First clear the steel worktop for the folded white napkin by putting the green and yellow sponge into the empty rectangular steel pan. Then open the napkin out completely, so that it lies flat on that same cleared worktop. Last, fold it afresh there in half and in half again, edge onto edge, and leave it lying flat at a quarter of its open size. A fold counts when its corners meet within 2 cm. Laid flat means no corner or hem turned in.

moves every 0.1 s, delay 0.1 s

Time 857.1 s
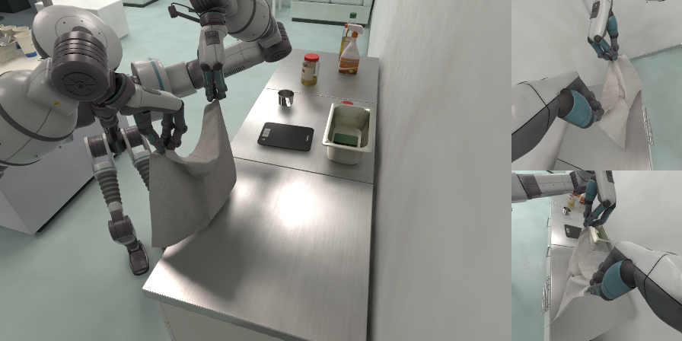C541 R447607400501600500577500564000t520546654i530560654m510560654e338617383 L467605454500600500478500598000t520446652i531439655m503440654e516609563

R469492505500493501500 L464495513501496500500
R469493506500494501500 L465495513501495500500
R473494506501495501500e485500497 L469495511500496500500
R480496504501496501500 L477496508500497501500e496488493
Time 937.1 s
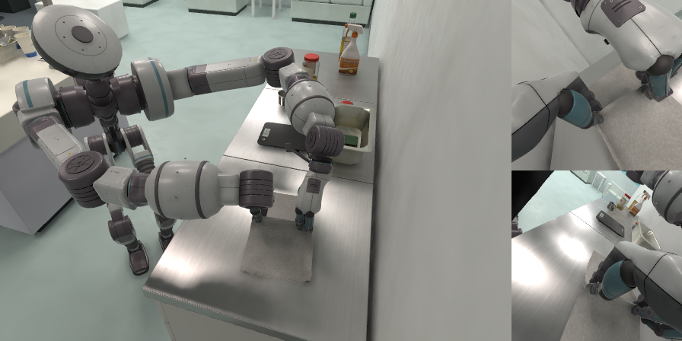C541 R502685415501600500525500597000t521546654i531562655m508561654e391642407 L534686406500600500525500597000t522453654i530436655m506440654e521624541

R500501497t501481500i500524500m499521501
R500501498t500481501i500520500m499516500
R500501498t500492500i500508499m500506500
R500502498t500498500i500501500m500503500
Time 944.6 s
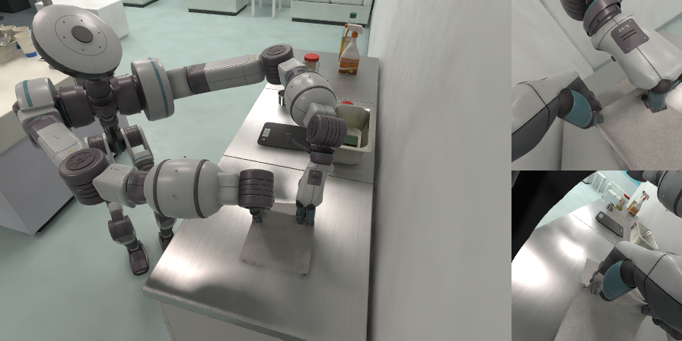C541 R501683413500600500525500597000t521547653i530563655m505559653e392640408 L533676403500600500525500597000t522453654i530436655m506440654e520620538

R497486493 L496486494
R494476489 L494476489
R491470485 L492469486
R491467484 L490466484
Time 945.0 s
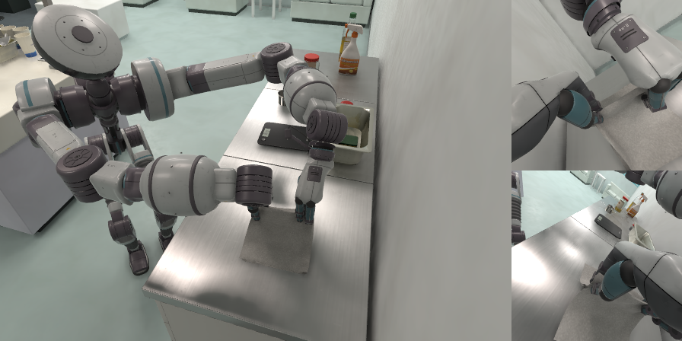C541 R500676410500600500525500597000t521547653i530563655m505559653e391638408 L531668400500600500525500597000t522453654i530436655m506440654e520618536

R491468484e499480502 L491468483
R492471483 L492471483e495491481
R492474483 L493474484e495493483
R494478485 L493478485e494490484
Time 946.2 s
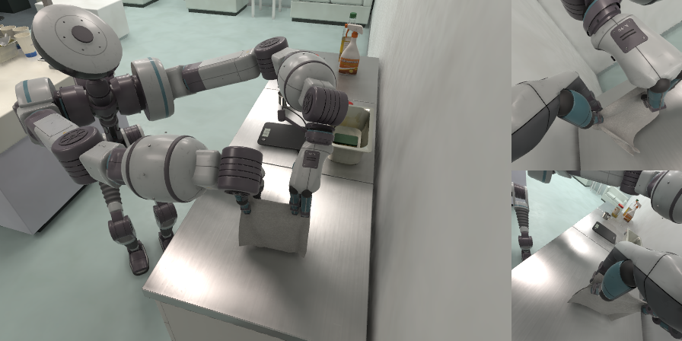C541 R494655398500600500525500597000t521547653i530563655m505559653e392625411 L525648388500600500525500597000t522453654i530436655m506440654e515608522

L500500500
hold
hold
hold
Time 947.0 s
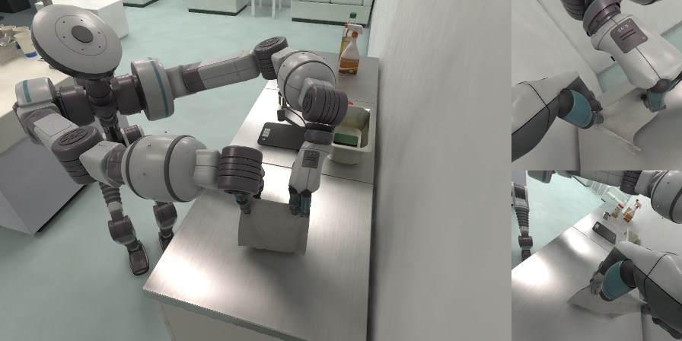C541 R494655398500600500525500597000t521547653i530563655m505559653e392625411 L525648388500600500525500597000t522453654i530436655m506440654e515608522

hold
hold
hold
hold
hold
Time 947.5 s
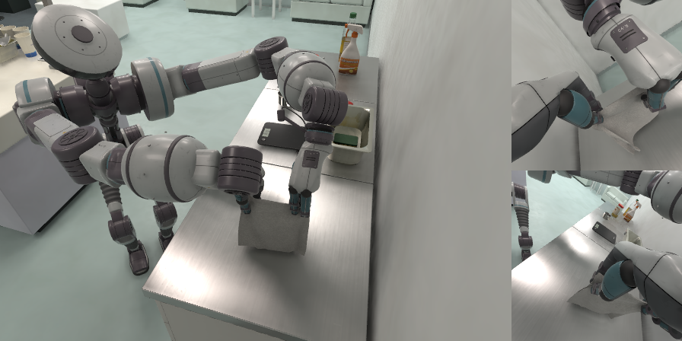C541 R494655398500600500525500597000t521547653i530563655m505559653e392625411 L525648388500600500525500597000t522453654i530436655m506440654e515608522

hold
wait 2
R502500511e496497496 L502500511
R505500523e492494494 L505500523
R507499536 L508498536
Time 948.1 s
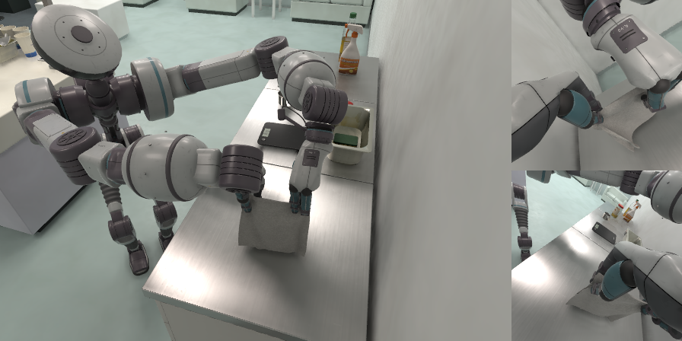C541 R494655400500600500525500597000t521547653i530563655m505559653e392625411 L526648391500600500525500597000t522453654i530436655m506440654e515608524

R509498544 L510498543
R510499546 L510499546
R511499546 L510500546
R510499546 L510500546
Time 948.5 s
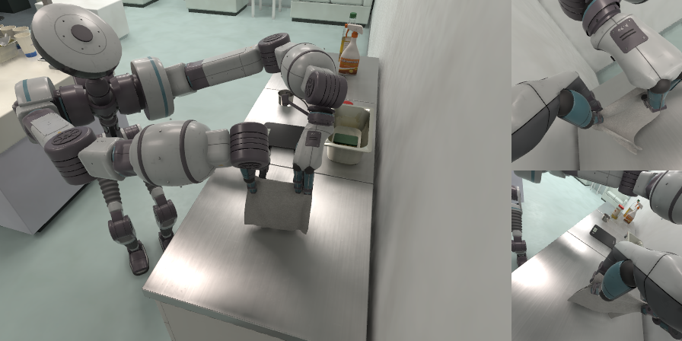C541 R498655419500600499526501597000t521547653i530563655m505559653e390624409 L530648409501600499525500597000t522453654i530436655m506440654e518611540

R510499546 L510499547
R510499547 L510499547
R510499547e506488510 L510499546e500519538
R510499544e506486511 L510499544e499519535
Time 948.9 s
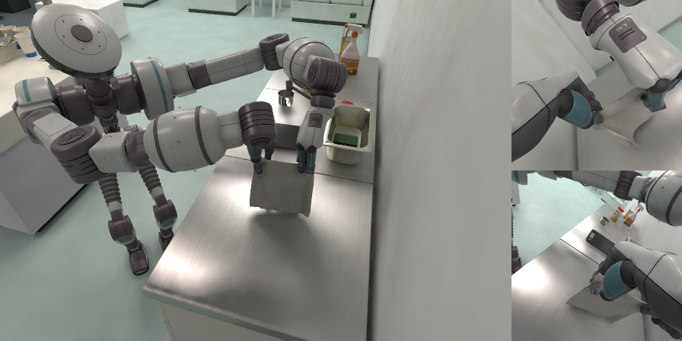C541 R503654439500600500525500597000t521547653i530563655m505559653e392624411 L534647429501600499525501597000t522453654i530436655m506440654e519617559

R509499539e508492510 L510500541e498518531
R507499531 L507499531
R504500520 L505500520
R500502504 L501502504
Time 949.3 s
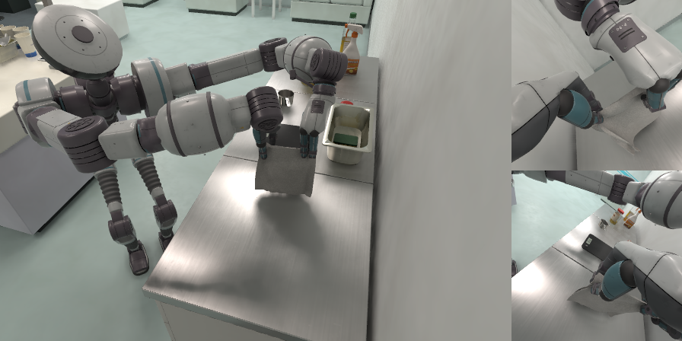C541 R506654455500600499526501597000t521547653i530563655m505559653e395620416 L538647445501600499525501597000t522453654i530436655m506440654e519625572

R497505491 L497505491
R495509480501500500500 L495509480
R494512475502500500500 L494512475
R493516471503500499500e491513486 L493515472
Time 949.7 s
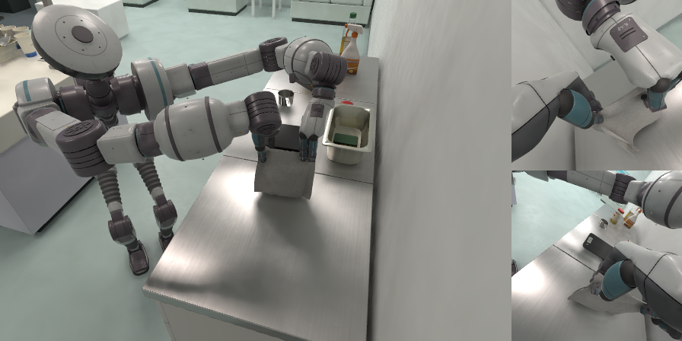C541 R505657450500600500525500597000t521547653i530563655m505559653e394622414 L537650440500600500525500597000t522453654i530436655m506440654e519624571

R493518469504500499500e489513486 L493517470
R492519468504500499500 L493518469
R492519469503500499500 L492520469
R493522468504500499500 L492522469
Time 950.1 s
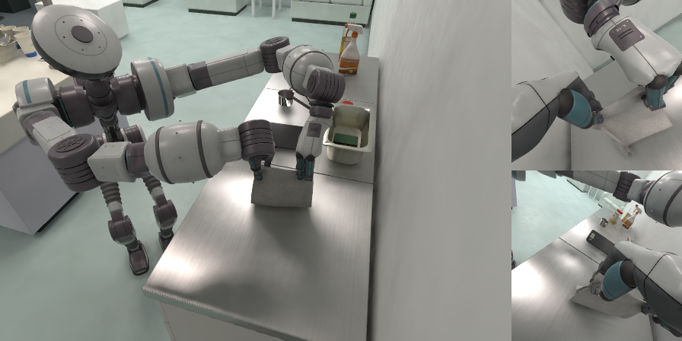C541 R502665438502600506525494597000t521547653i530563655m505559653e390628408 L533657427500600501525499597000t522453654i530436655m506440654e520621562

R492526469505500499500 L493526471
R492529470505500499500e492523490 L493528471
R493530470505500499500e493521492 L493529471e503504476
R493530470506500499500e493523494 L493530471
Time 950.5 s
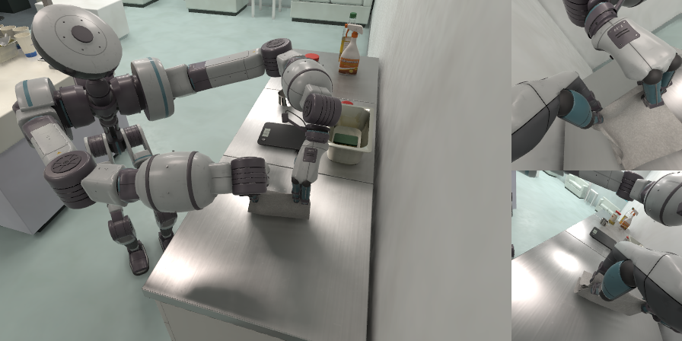C541 R499676424504599513525486596000t521547653i530563655m505559653e386638403 L530669414500600501525499597000t522453654i530436655m506440654e520619551

R492529470506500499500e495524495 L493530472
R493525474505500499500e496521498 L493529472
R495519479504500499500e498514500 L493527473
R496514485503500499500e500509500 L494525476
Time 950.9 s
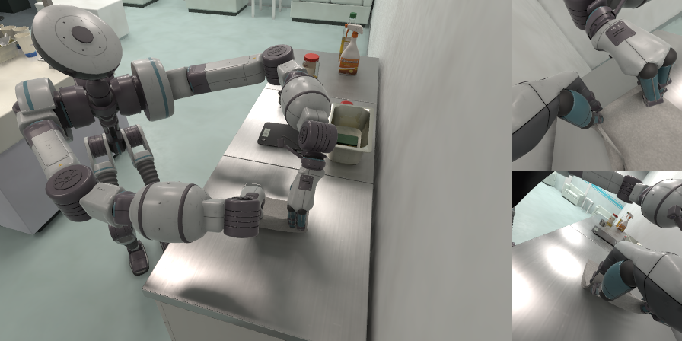C541 R496687413506597522525477594000t521547653i530563655m505559653e384648401 L527681402500600501525499597000t522453654i530436655m506440654e521621539

R498509490502500499500 L495524478
R499505494 L495520481
R499503497 L496516485
L497508492
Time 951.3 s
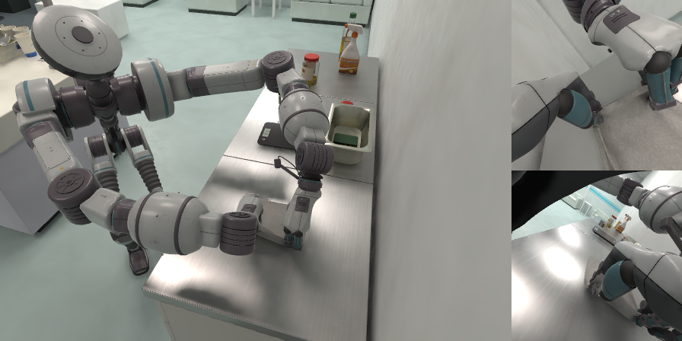C541 R495691409507597525524474593000t521547653i530563655m505559653e384651401 L525691393500600501525499597000t522453654i530436655m506440654e520623529

R500500500 L499502498
hold
hold
hold
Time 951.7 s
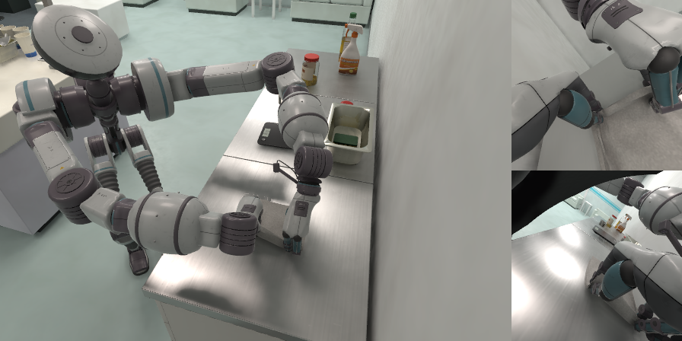C541 R495691408507597524524475594000t521547653i530563655m505559653e384651401 L524693392500600500525500597000t522453654i530436655m506440654e520624527

hold
R499500496499500500500t505533486i498478490m502494496 L499500498t504464484i498524489m501507495
R498500492497500501500t503514494i499498498m501507500 L499500495t502485493i499506496m500494499
R497500491496500501500t501491499i499515500m500523502 L499500493t500509498i499486500m500477502
R498500491496500501500t500483500i499522500m500519501 L499500493t500518499i499480500m500482500
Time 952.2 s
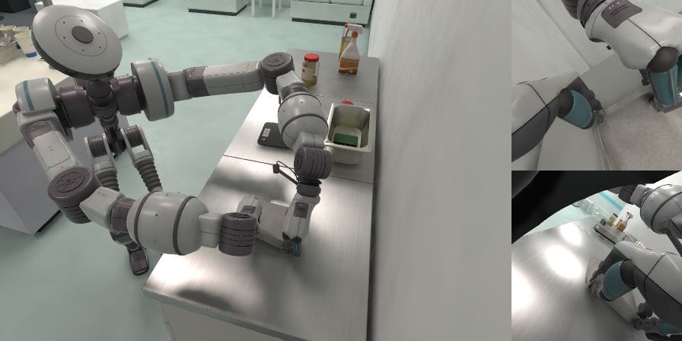C541 R494691406506597522525477594000t521548653i530565655m506563653e384651401 L524693390500600500525500597000t521452653i530434655m506437653e520624526

R498500490496500501500t501478501i500522500m500517500 L498500494t500522501i500478500m500479501
R498500491496500501500t500487501i500513500m500510500 L498500495t500514501i500487499m500490500
R498500491496500501500t500496500i500504499 L499500495t500504500i500496499m500494500
R498500491496500501500m500503501 L499500494
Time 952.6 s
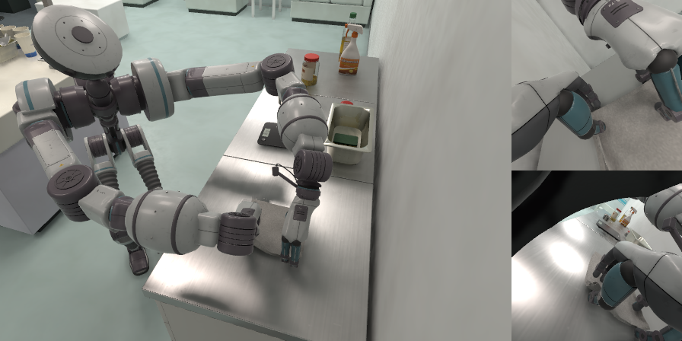C541 R493691402505599516525483595037t521529653i530587655m506585654e384649401 L523693388500600500525500597038t521472653i530413654m506414655e519624524

R498501491496500501500t500501500i500499500 L498500493t500499500i500501500
R497501491496500501500 L498500494
R497500491496500501500 L499499494
R498500491496500501500 L499499494
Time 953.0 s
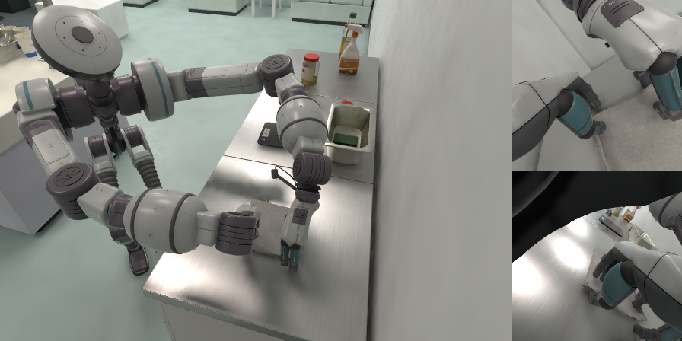C541 R492692398503599511525489596037t521529653i530586655m506587655e384647401 L523693385500600500525500597037t522471653i530414654m506413654e519624521

R498500491496500501500 L499500494
R498499491497500501500 L499499495
R498492492498500501500 L499489496
R498483495e501486502 L500478499
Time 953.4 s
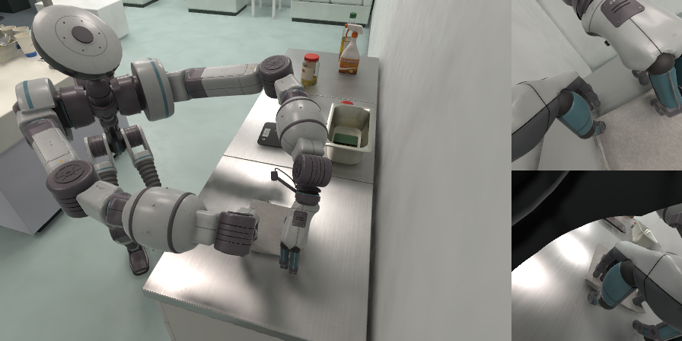C541 R491691394502600506525494597037t521529653i530586655m506587655e385645402 L522692383500600500525500597037t522471653i530414654m506413654e518623519

R495474496499501500500 L503469508500499500500
R491471496499503500500 L506468519500498500500
R485476498499508501500 L511477532500496500500
R481484501498512501500 L516488541500495500500
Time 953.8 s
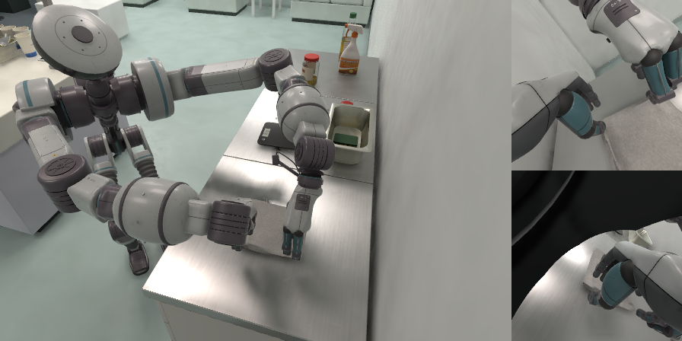C541 R488680392502600504529496596037t521529653i530586655m506586655e383639401 L524679388500600500523500597037t522471653i530414654m506413654e518619523

R478488503498514501500 L518494545500495501500
R476489506499514501500e454489475 L517495545500495501500
R476491507499514501500e454489479 L517497545500495500500
R476493508499515500500e455491481 L517499546501494500500
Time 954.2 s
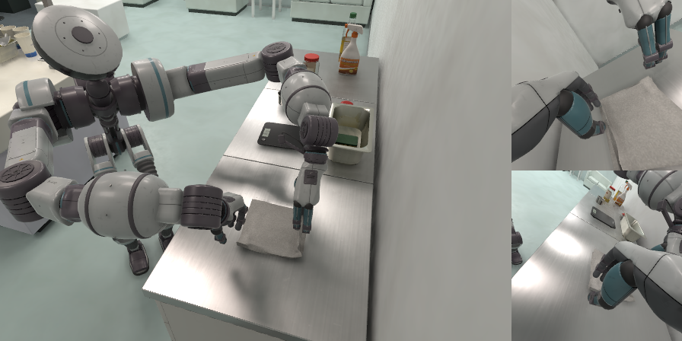C541 R479676393500600500548500588037t521529653i530586655m506586655e364635390 L532677407500600499515501599037t522471653i530414654m506413654e520620542

R477495511500515500500e457492484 L518502545501494500500
R477498512501514500500e459493487 L518504545501494500500
R478499513501514500500e461490490 L517503544501494501500
R478500514501514500500 L516503541501494501500e497517536
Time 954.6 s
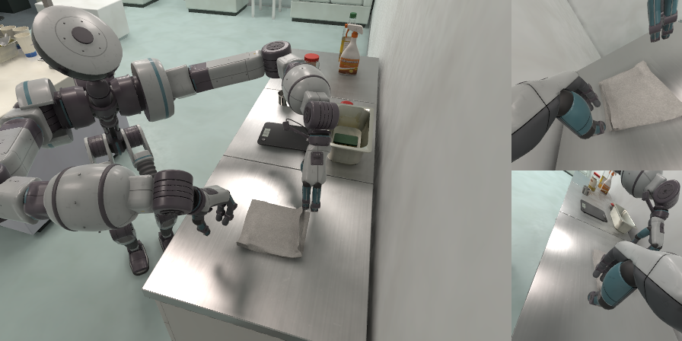C541 R469674398500600499566501575037t521529653i530586655m506586655e346630383 L539678427500600499506501600037t522471653i530414654m506413654e521625561

R479500514501513499500 L513503534501495500500e497518529
R482502511501511500500 L511504526501497500500e497514521
R490499506501506500500 L506500512500499500500e498506511
R496501502501502500500 L502501504e499501504
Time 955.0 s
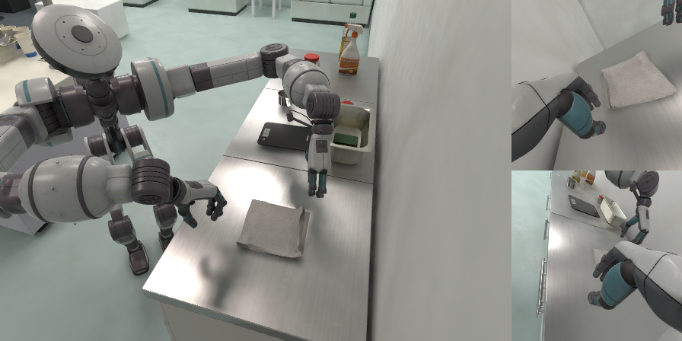C541 R461674403500600499578500562037t521529653i530586655m506586655e331626380 L545679440500600499500501600037t522471653i530414654m506413654e519632575

hold
hold
hold
hold
R515502498500507500500t500497500i500504500m500504500
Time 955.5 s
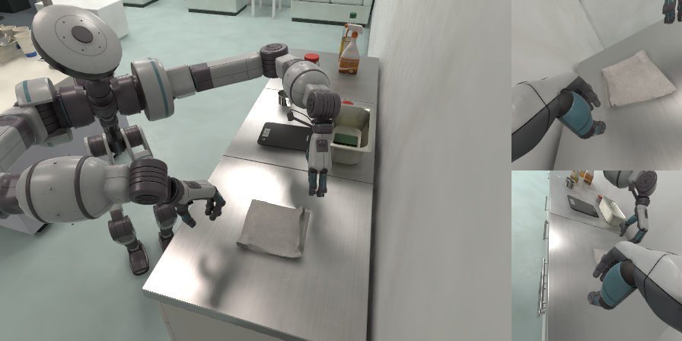C541 R460674403500600500579500562037t521529653i530586655m506586655e330626380 L545679440500600500500500600037t522471653i530414654m506413654e519632576

R530504496500514500500t500493500i500507500m500507500e518490505
R537506497500518500500t500490500i500510500m500510500e523487507
R538505497500519499500t500489500i500511500m500511500e522487508 L501501501
R537505496499519499500t500489500i500511500m500510500e524484510
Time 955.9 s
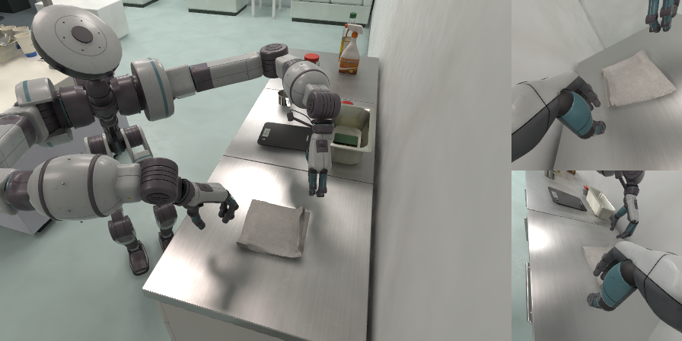C541 R470675402500600501588500548049t521523653i530593655m506593655e336623381 L545679440500600500500500600037t522471653i530414654m506413654e519632576

R537506496499518499500i500507500e526486511
R538505496499518499500e527484513 L500499499
R538506496500519499500e529483515
R538505497499519499500e531484517
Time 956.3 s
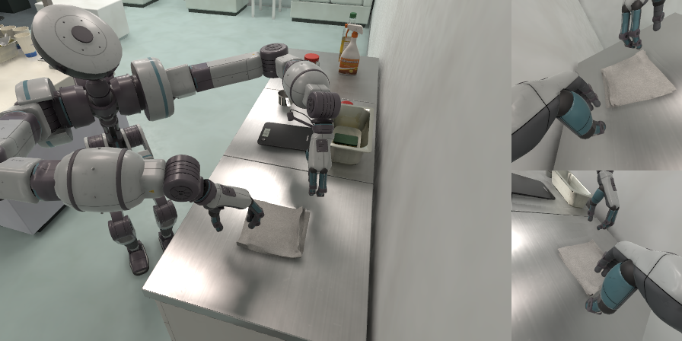C541 R486678400501600501598499522069t521513653i530603655m506603655e348617386 L545679440500600500500500600037t522471653i530414654m506413654e519632576

R537506497499518499500e532484519
R533508497499517499500
R526511496499514499500 L500500500
R518514497499508499500
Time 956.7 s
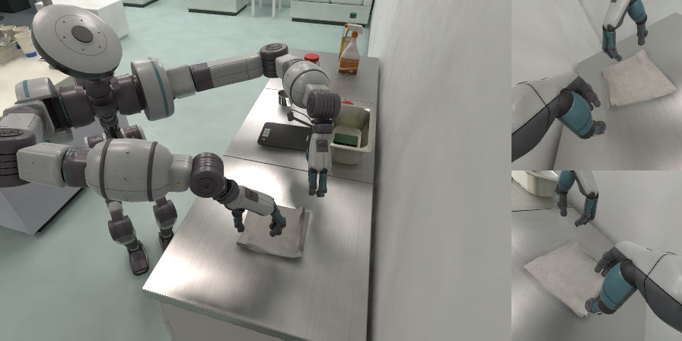C541 R502680399501600501600499495070t521513653i530603655m506603655e362611394 L545679440500600500500500600037t522471653i530414654m506413654e519632576

R512515497499503499500
R508516498
R506516499e507506502
R505516499
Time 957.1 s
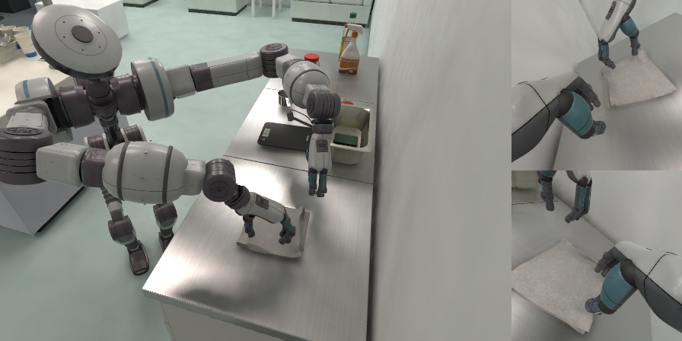C541 R508687398502600500599498488070t521513653i530603655m506603655e368614396 L545679440500600500500500600037t522471653i530414654m506413654e519632576

R505514498
R502509497 L500500500
R500503495
R498500495
